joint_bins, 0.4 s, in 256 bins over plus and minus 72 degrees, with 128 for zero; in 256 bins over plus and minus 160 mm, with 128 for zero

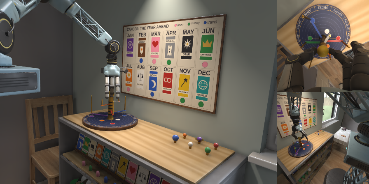R joints -41 54 -48 100 52 51 102, 739 95 1079, 0 0 -100, -67 -74 0, 34, tips 0 -30 176, 30 96 176, 0 27 178, -30 94 177. Torso joints 716. Camera -181 -782 1301, 80 58 -16, 59 -80 5

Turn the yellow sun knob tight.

122 135 116 128 139 136 190 33 128 128 128 128 128 128 128 128 128 128 128 128 128
